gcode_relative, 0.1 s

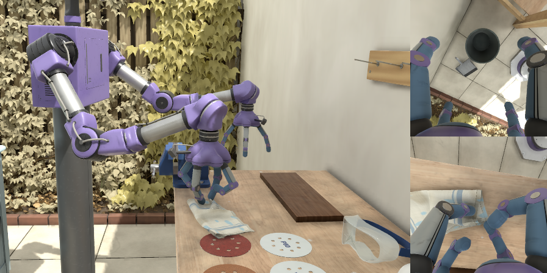R 618 -445 903, -1 -2 -100, 43 90 -2, 33, tips 0 -23 177, 34 0 133, 0 30 179, -34 0 132. L 737 258 892, 0 0 -100, 0 -100 0, 195, tips 0 110 179, 110 0 179, 0 -110 179, -110 0 179. Camera 717 -1598 1354, -9 97 -22, 99 10 3

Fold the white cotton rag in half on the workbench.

T1 G91 G1 X0.2 Y0.0 Z-1.8 A0.0 B0.0 C0.0 S33.7
